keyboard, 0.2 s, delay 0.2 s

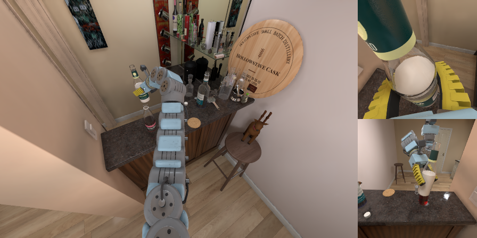R -238 427 613, -68 61 40, 47 -6 88, 58. Base. Head -29 49. Camera 1759, 0 75 66, 100 0 0

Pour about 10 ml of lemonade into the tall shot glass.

> d29 f24 w4 i5 q5 l3 x10
